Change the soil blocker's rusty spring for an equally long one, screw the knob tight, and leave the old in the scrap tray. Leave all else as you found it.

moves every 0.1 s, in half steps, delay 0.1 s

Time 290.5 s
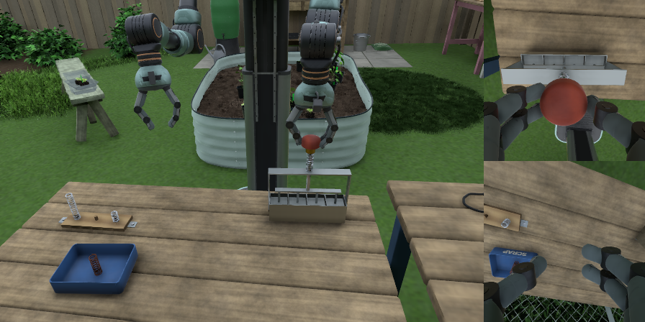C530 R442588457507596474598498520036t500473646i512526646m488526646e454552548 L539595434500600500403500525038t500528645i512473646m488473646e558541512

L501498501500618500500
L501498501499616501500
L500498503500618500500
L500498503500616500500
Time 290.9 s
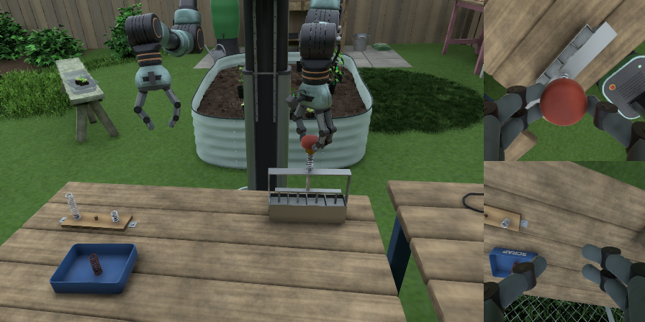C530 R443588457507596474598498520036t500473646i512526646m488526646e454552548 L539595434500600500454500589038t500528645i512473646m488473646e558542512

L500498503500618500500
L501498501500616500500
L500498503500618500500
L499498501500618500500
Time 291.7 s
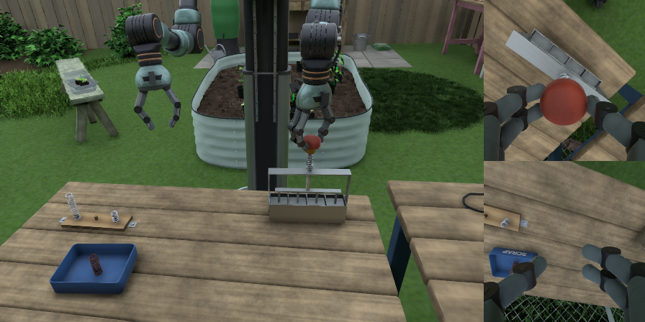C530 R443588457507596474598499520036t500473646i512526646m488526646e454552548 L539595434500600500593500537038t500528645i512473646m488473646e558542512

L500498503500618500500
L500498503500616500500
L500498503500618500500t500486496i500510497m500510497
L500498503499616499500t500495499i500503499m500503499
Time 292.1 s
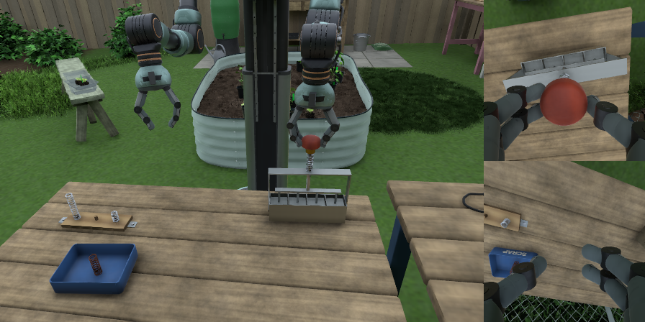C530 R443588457507596474598498520036t500473646i512526646m488526646e454552548 L539595434500600500590500456038t500528645i512473646m488473646e558542512

L500498503499610499500t500501500i500499500m500499500
L499498504500572500500t500502500i500498500m500498500
L500498503500528500500t500503500i500497500m500497500
Lt500504500i500496500m500496500
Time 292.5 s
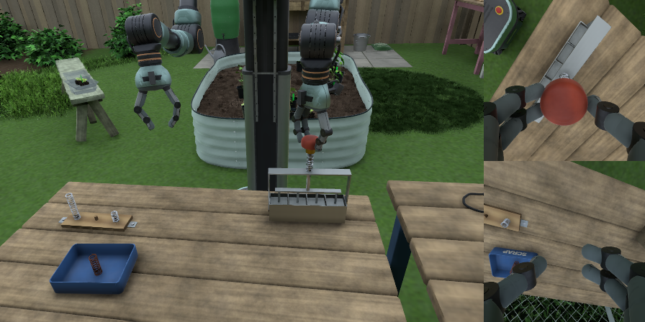C530 R442588457507596474598498520036t500473646i512526646m488526646e454552548 L539595434500600500540500408041t500530645i512472646m488472646e558542512

hold
L500498503500492500500t500502500i500497500m500497500
L500498503500452500500
L500498503500412500500
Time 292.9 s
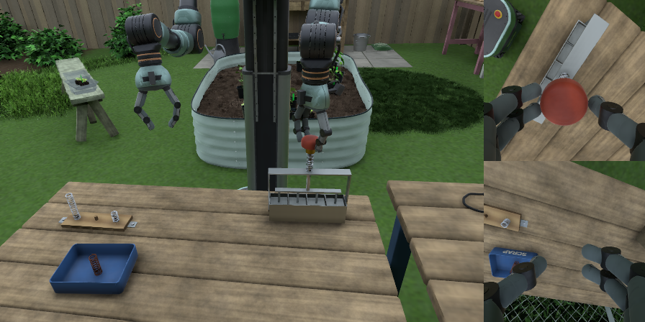C530 R443588457507596474598498520036t500473646i512526646m488526646e454552548 L539595434500600500540500408048t500534645i512468646m488468646e558542512

L501498501500390500500
L501498501500384500500
L501498501500384500500
L500496503500382500500
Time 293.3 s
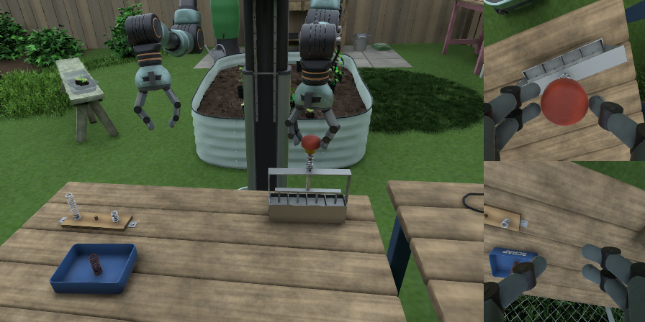C530 R443588457507596474598498520036t500473646i512526646m488526646e454552548 L539595434500600500590500456049t500534645i512467646m488467646e558541512

L500496503500384500500
L500498503500382500500
L503498503500382500500
L503498503500386500500
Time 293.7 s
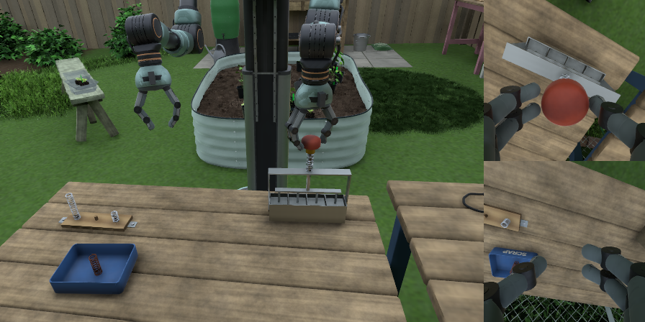C530 R443588457507596474598498520036t500473646i512526646m488526646e454552548 L539595434500600501593500538049t500534645i512467646m488467646e558541512

L500498503500386500500
L500498503500384500500
L500498503500382500500
L501498501500384500500
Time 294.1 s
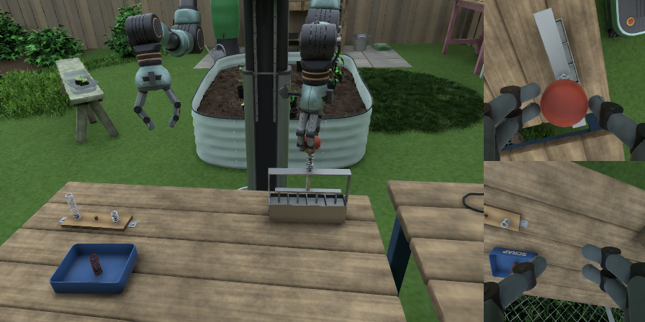C530 R443588457507596474598498520036t500473646i512526646m488526646e454552548 L539595434500600501535499594049t500534645i512467646m488467646e558541512

L501498501500384500500
L501496501499384499500
L500498503499384499500
L500498503500382500500
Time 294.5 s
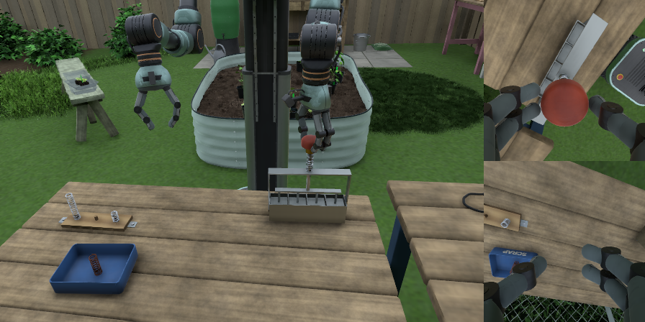C530 R443588457507596474598498520036t500473646i512526646m488526646e454552548 L539595434500600501455499589049t500534645i512467646m488467646e558541511

L500498503499382501500
L500498503500384500500
L501498504500384500500
L500498503500386500500
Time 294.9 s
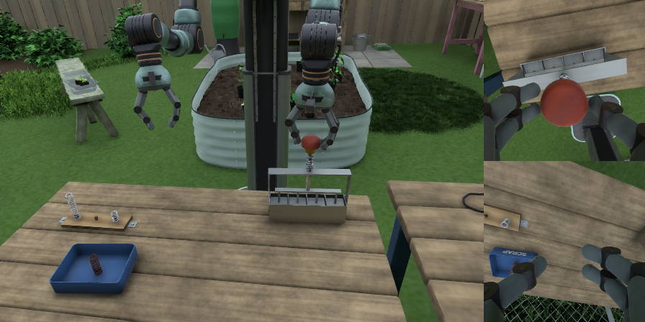C530 R443588457507596474598498520036t500473646i512526646m488526646e454552548 L539595434500600500403500525049t500534645i512467646m488467646e558542512

L501498501500386500500
L500498503500382500500t500496500i500504500m500504500
L501498501500382500500t500495500i500505500m500505500
L500498503500392500500t500495500
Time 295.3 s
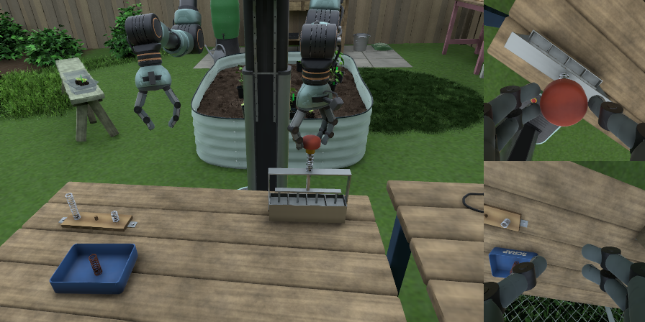C530 R443588457507596474598498520036t500473646i512526646m488526646e454552548 L539595434500600500416500446048t500533645i512468646m488468646e558542512

L500498503500430500500t500495500i500505500m500505500
Lt500501500i500500501m500505500
Lt500496499i500502500m500502500
Lt500489497i500507498m500507498
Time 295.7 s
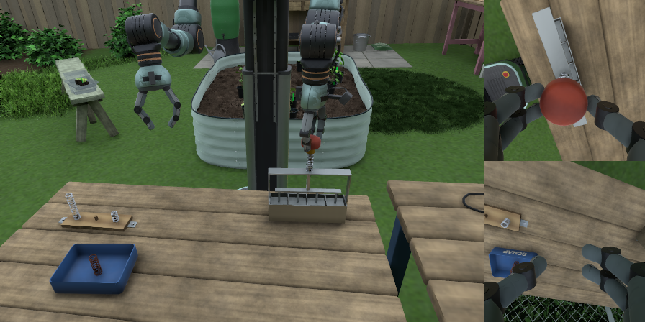C530 R443588457507596474598498520036t500473646i512526646m488526646e454552548 L539595434500600500454500411041t500530646i512472647m488472647e558542512

L501498501500508500500t500482495i500513497m500511497
L501498501500546500500t500482494i500513496m500512496
L503498503499588499500t500482494i500514496m500513496
L503498503499610499500
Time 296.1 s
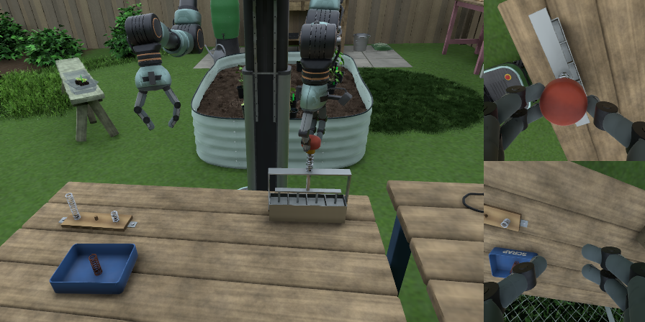C530 R442588457507596474598498520036t500473646i512526646m488526646e454552548 L539595434500600500443500418038t500528645i512473646m488473646e558541512

L503498503500616500500t500482495m500513497
L501498501500618500500
L501498501500618500500
L501498501500618500500
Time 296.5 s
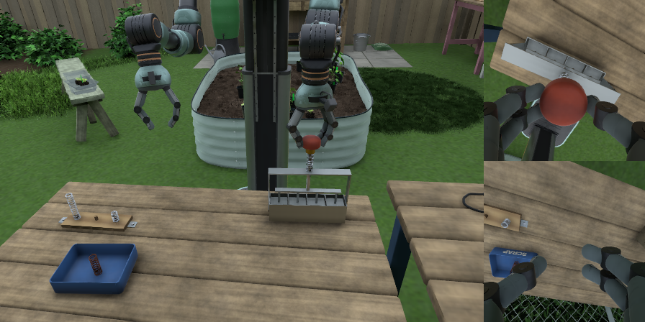C530 R442588457507596474598498520036t500473646i512526646m488526646e454552548 L539595434500600500401500484038t500528645i512473646m488473646e558542512

L501498501500616500500
L501498501500618500500
L501498501500618500500
L501498501500616500500
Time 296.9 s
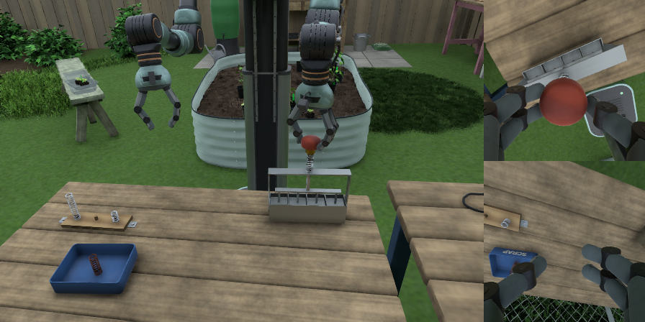C530 R443588457507596474598498520036t500473646i512526646m488526646e454552548 L539595434500600500422500563038t500528645i512473646m488473646e558541512

L501498501500618500500
L500498503500618500500
L500498503500616500500
L499498501500616500500
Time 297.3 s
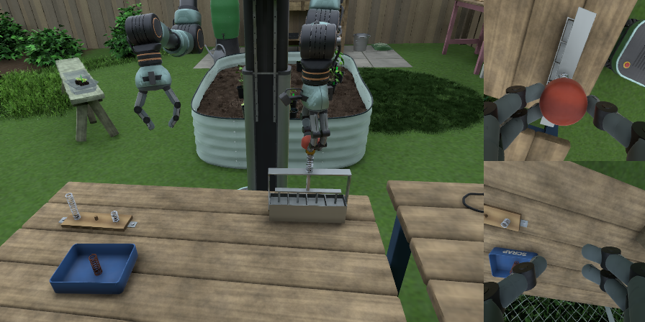C530 R443588457507596474598498520036t500473646i512526646m488526646e454552548 L539595434500600500494500600038t500528645i512473646m488473646e558541512

L499498501500616500500
L499498501500618500500
L499498501501616501500
L500498503501616501500
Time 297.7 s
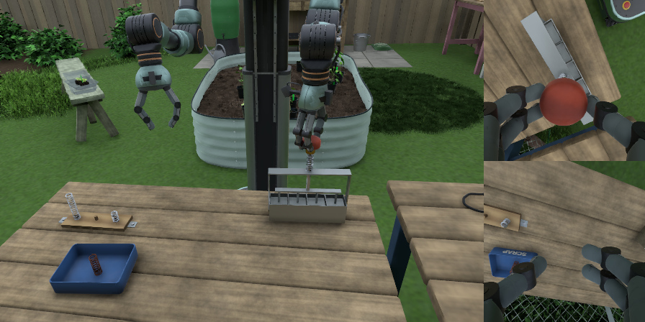C530 R443588457507596474598499520036t500473646i512526646m488526646e454552548 L539595434501600500570499571038t500528645i512473646m488473646e558541512

L500498503500618500500
L499498504500618500500
L499498504500616500500
L499498504500616500500
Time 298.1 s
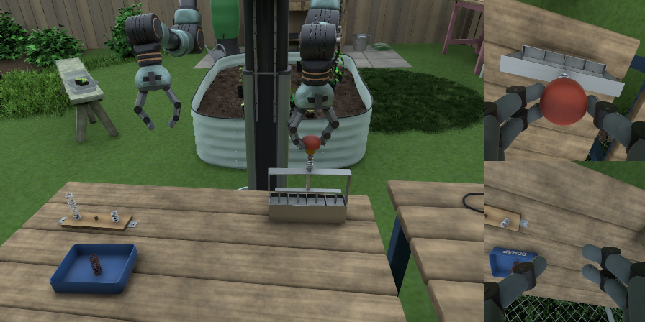C530 R443588457507596474598498520036t500473646i512526646m488526646e454552548 L539595434501600500600499496038t500528645i512473646m488473646e558541512

L500498503500618500500t500486497i500510498m500510498
L500498503500616500500t500495499i500504499m500503499
L500498503500608500500t500501500i500499500m500499500
L500500503500568500500t500502500i500498500m500498500
